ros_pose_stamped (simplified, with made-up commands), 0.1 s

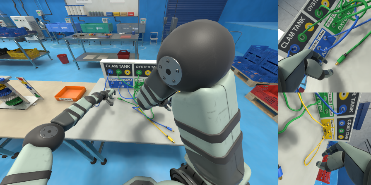R 363 -361 938, -39 -44 -81, 71 -70 4, 11, tips 13 23 105, 12 56 105, 5 37 62, -9 33 56. L 708 -99 846, 31 -22 -92, -65 66 -37, 14, tips 12 -21 104, 13 -58 105, 5 -37 63, -8 -34 55. Base. Head -27 41. Camera 130 -39 1369, 67 -34 -66, -45 -89 0
right_pose: {position: {x: 0.3626, y: -0.3611, z: 0.9382}, orientation: {x: 0.881, y: 0.359, z: -0.274, w: 0.137}}
right_gripper: {position: 0.0110}
right_thumb: {thumb_x: 0.0126, thumb_y: 0.0228, thumb_z: 0.1046}
right_index: {index_x: 0.0125, index_y: 0.0563, index_z: 0.1051}
right_middle: {middle_x: 0.0051, middle_y: 0.0366, middle_z: 0.0621}
right_ring: {ring_x: -0.0087, ring_y: 0.0335, ring_z: 0.0557}
left_pose: {position: {x: 0.7080, y: -0.0994, z: 0.8456}, orientation: {x: -0.378, y: 0.905, z: -0.164, w: 0.104}}
left_gripper: {position: 0.0140}
left_thumb: {thumb_x: 0.0123, thumb_y: -0.0208, thumb_z: 0.1044}
left_index: {index_x: 0.0129, index_y: -0.0580, index_z: 0.1051}
left_middle: {middle_x: 0.0052, middle_y: -0.0369, middle_z: 0.0627}
left_ring: {ring_x: -0.0085, ring_y: -0.0338, ring_z: 0.0552}
base: {forward: 0.0000, left: 0.0000, turn_left: 0.000}
head: {pan: -0.465, tilt: 0.723}

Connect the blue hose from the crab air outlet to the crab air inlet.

right_pose: {position: {x: 0.3365, y: -0.3392, z: 0.9194}, orientation: {x: 0.911, y: 0.283, z: -0.280, w: 0.107}}
right_gripper: {position: 0.0109}
right_thumb: {thumb_x: 0.0123, thumb_y: 0.0223, thumb_z: 0.1040}
right_index: {index_x: 0.0126, index_y: 0.0564, index_z: 0.1052}
right_middle: {middle_x: 0.0047, middle_y: 0.0367, middle_z: 0.0617}
right_ring: {ring_x: -0.0087, ring_y: 0.0334, ring_z: 0.0558}
left_pose: {position: {x: 0.7090, y: -0.0992, z: 0.8448}, orientation: {x: -0.379, y: 0.905, z: -0.164, w: 0.104}}
left_gripper: {position: 0.0137}
left_thumb: {thumb_x: 0.0125, thumb_y: -0.0209, thumb_z: 0.1045}
left_index: {index_x: 0.0128, index_y: -0.0582, index_z: 0.1051}
left_middle: {middle_x: 0.0051, middle_y: -0.0368, middle_z: 0.0627}
left_ring: {ring_x: -0.0085, ring_y: -0.0337, ring_z: 0.0556}
base: {forward: 0.0001, left: -0.0001, turn_left: 0.000}
